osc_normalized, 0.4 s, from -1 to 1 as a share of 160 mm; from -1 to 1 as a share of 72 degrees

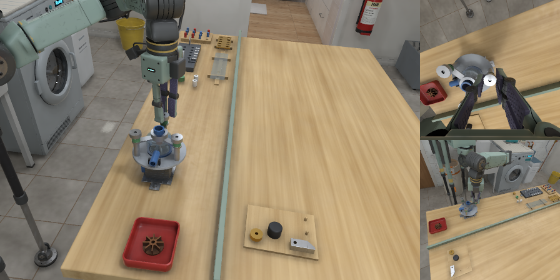R 645 -189 988, -1 0 -100, 57 82 -1, 24. Camera 617 -852 1413, 17 78 -60, 98 -16 6

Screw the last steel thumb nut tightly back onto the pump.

[-0.003, 0.000, 0.000, 0.006, 0.000, -0.103, 1.00]
